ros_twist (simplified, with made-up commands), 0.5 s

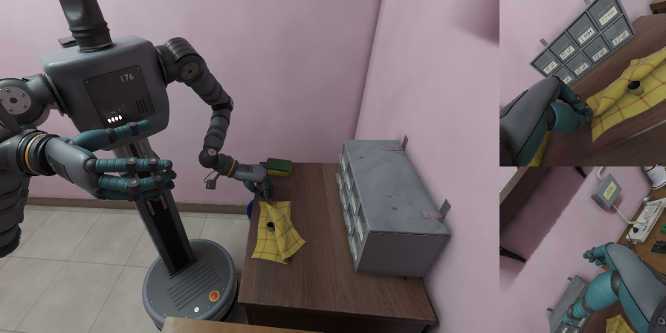R 416 -35 444, 14 98 -10, 98 -15 -10, 96, tips 15 -12 123, 21 106 124, 4 106 125, -13 107 122, -28 104 102. L 286 273 41, 27 27 -93, -65 -66 -38, 0, tips 15 -38 126, 23 -49 125, 7 -50 126, -10 -43 56, -22 -42 51. Camera 764 -106 642, -65 44 -61, 61 79 -8

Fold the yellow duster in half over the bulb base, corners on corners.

right_twist: {linear: {x: 0.000, y: 0.000, z: 0.000}, angular: {x: 0.00, y: 0.00, z: 0.00}}
right_gripper: {position: 0.096}
right_thumb: {thumb_x: 0.000, thumb_y: 0.000, thumb_z: 0.000}
right_index: {index_x: 0.000, index_y: 0.000, index_z: 0.000}
right_middle: {middle_x: 0.000, middle_y: 0.000, middle_z: 0.000}
right_ring: {ring_x: 0.000, ring_y: 0.000, ring_z: 0.000}
right_little: {little_x: 0.000, little_y: 0.000, little_z: 0.000}
left_twist: {linear: {x: -0.007, y: 0.000, z: -0.028}, angular: {x: 0.00, y: 0.00, z: 0.00}}
left_gripper: {position: 0.010}
left_thumb: {thumb_x: -0.003, thumb_y: 0.048, thumb_z: 0.008}
left_index: {index_x: 0.003, index_y: -0.034, index_z: 0.005}
left_middle: {middle_x: 0.002, middle_y: -0.038, middle_z: 0.006}
left_ring: {ring_x: 0.000, ring_y: 0.009, ring_z: 0.015}
left_little: {little_x: 0.001, little_y: 0.004, little_z: 0.014}
